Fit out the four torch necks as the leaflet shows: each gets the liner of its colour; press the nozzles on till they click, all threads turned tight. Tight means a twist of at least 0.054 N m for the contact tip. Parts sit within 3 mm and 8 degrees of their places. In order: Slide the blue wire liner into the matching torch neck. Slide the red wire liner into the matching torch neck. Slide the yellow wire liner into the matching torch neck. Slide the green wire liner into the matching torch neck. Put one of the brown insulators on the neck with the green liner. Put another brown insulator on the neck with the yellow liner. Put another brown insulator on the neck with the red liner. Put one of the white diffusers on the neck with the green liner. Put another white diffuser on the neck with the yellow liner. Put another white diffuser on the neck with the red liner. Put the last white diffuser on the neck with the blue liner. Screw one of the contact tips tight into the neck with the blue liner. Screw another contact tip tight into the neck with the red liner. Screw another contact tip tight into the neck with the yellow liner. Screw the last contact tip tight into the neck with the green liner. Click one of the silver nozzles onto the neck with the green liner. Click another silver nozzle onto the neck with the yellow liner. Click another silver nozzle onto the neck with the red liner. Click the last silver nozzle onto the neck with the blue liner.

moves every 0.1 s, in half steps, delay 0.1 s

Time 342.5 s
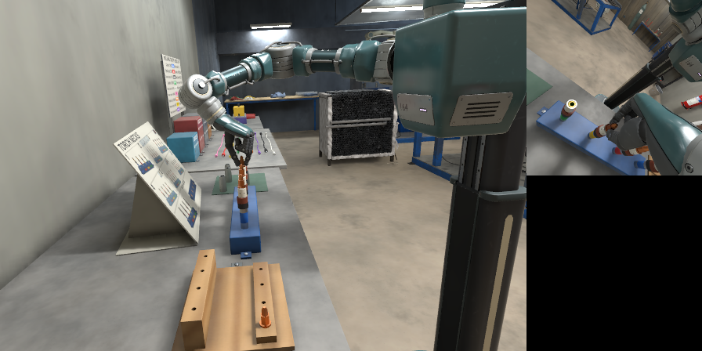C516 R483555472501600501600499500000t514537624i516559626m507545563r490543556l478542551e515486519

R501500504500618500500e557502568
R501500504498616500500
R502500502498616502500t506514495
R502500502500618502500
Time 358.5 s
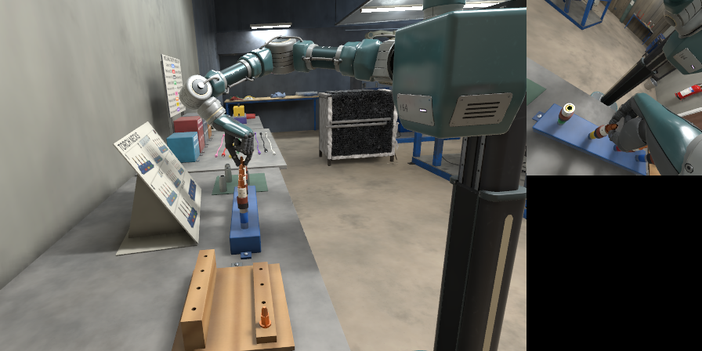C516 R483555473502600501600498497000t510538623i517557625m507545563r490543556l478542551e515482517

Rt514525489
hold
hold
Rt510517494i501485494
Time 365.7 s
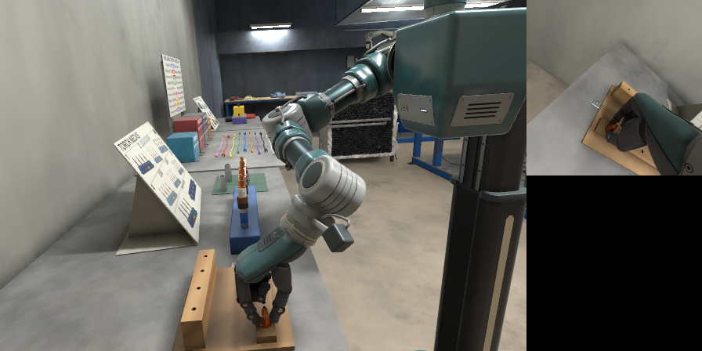C516 R499587356500600500400500493002t515533625i516558626m507543574r490540566l479539560e514528441

R501472504t501507498i501493498m500500497r500500497l501500497
R499456522m500500497r500500497
R498446546m500500497r500500497l500500498
R492438574m500500497r500500497l500500498e468478570
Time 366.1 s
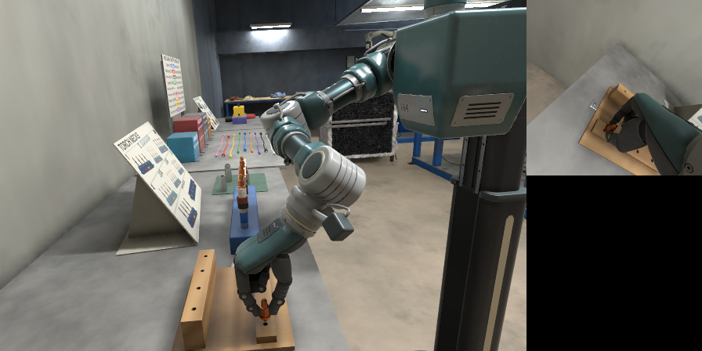C516 R499582358500600500400500493001t515534624i516557625m507544570r490540562l479539556e512526442

R490432589e466472584
R489428597m500500497r500501498l500501498e461444594
R489428599e463422594
R488430601502498498500e471414597
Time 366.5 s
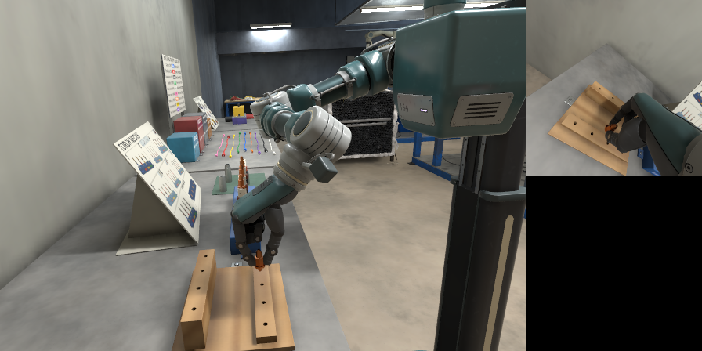C516 R497569374499600499400499493002t515534624i516557625m507544567r490540559l479540554e506519458

R490432602m500501498r499501499l500501499
R490434602
R490434602
R488436603r500501499
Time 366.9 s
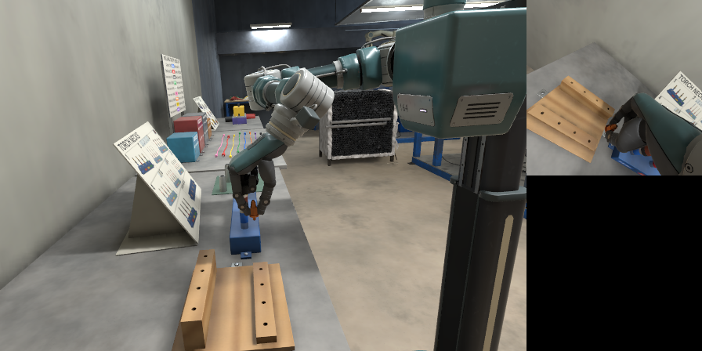C516 R494555394500600499400500492002t515534624i516557625m507545565r490541558l478541552e502505478

R488438605
R488442605
R488446607
R487454609
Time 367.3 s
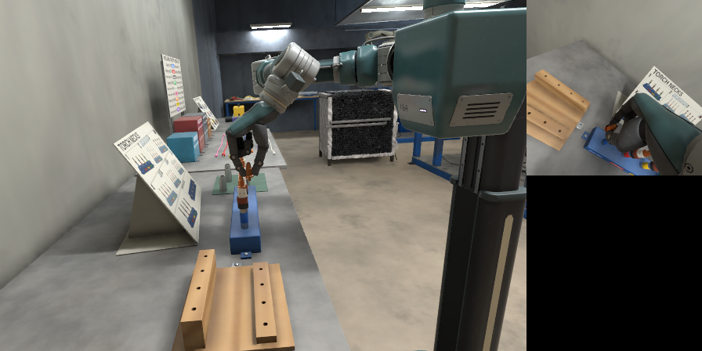C516 R491543416500600500400500492002t515534624i516557625m507545564r490542557l478541552e506497500

R487462611
R487472613500498500500
R486484615
R486498619
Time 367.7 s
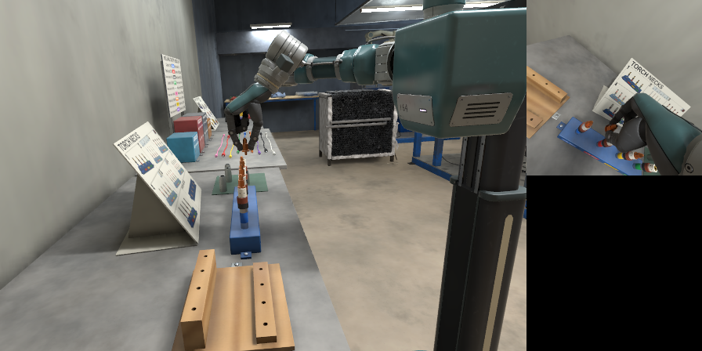C516 R488535438500600500400500491002t515534624i516557625m507545564r490542557l478541552e518494523

R486508619
R486516617
R486522615
R486528615
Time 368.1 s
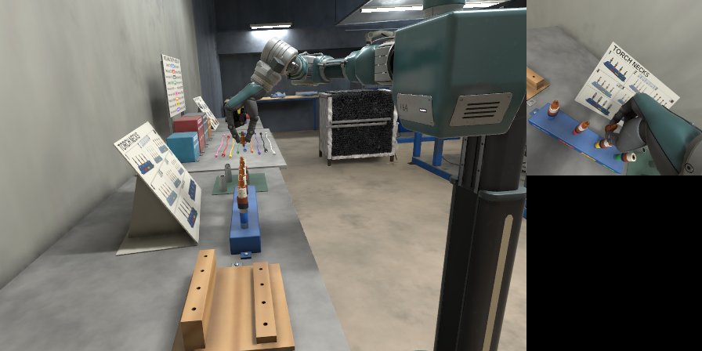C516 R485536462500600500400500491002t515534624i516557625m507545564r490542557l478541552e539495542

R485532613
R486536605
R489538593
R493536568
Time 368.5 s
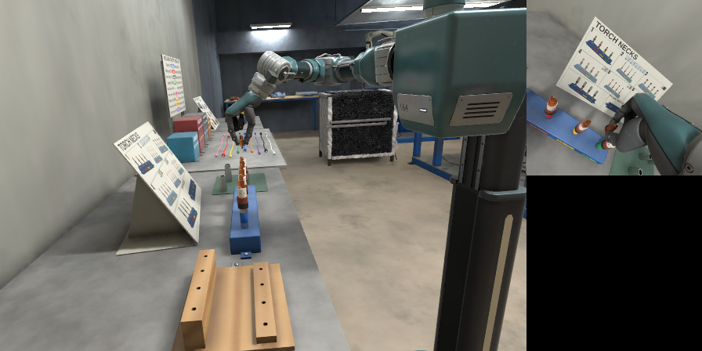C516 R482543485501600500400501491002t515534624i516557625m507545564r490542557l478541552e559496552

R497532540500500502500
R498524516
R501514504
hold
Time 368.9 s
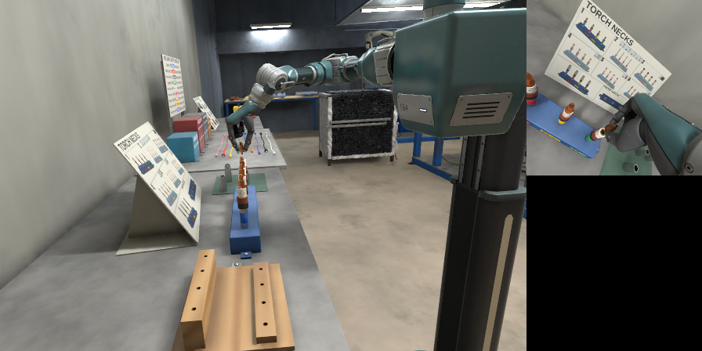C516 R481550495500600499400500490002t515534624i516557625m507545564r490542557l478541552e566496554

hold
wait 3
R503498494
hold
hold
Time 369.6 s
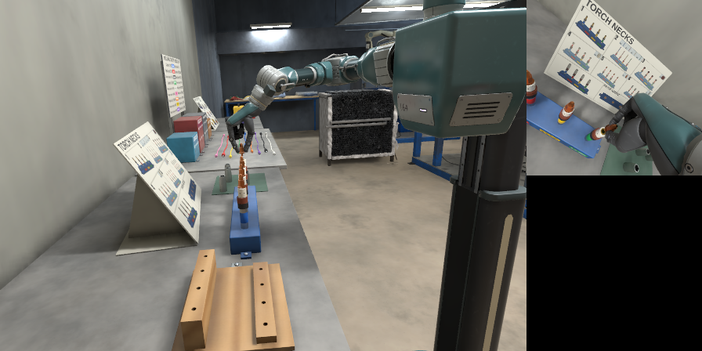C516 R481550495500600500400500491002t515534624i516557625m507545564r490542557l478541552e566496554

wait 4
R502500498
R502504498502500502500
R502508500
R502510500
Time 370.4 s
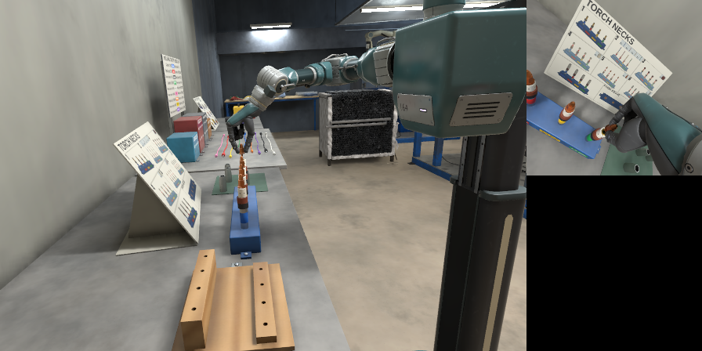C516 R481551495499600500400499491002t515534624i516557625m507545564r490542557l478541552e566496554

R502512498t500508498i501494499
R503512496
R503512496
R502510498
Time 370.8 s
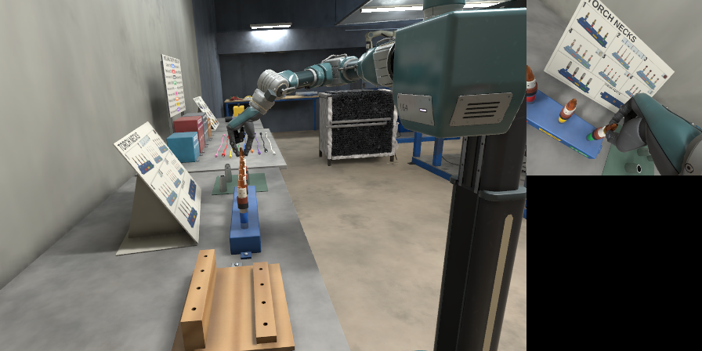C516 R481553495499600500400499491002t515535624i516558626m507545564r490542557l478541552e566496554

hold
Rt501506498i501493497
hold
hold
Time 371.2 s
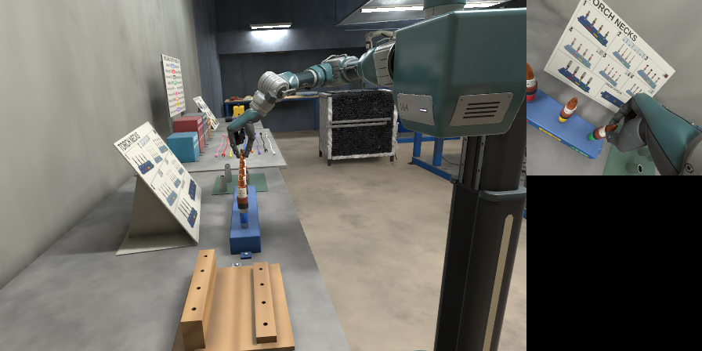C516 R481554495499600500400499491002t514534624i516557625m507545564r490542557l478541552e566497554

R502500498
hold
hold
R502502498
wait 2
R502502498500526500500
R502502498500554500500
R502502498502584500500
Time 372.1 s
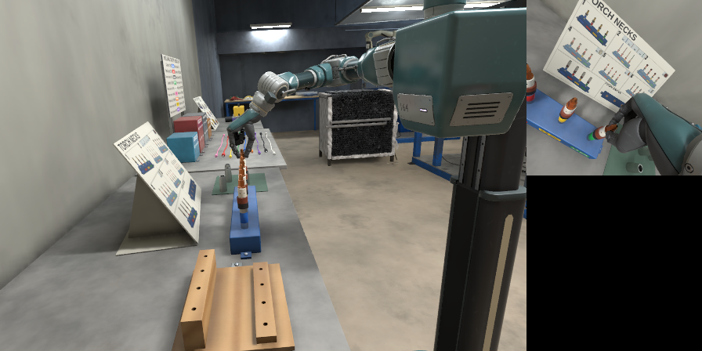C516 R481555495499600500400499496002t515534624i516556625m507545564r490542557l478541552e565497554

R502502498502604498500
R502502498502618498500e391524453
R502502498502618500500
R502502498502608500500
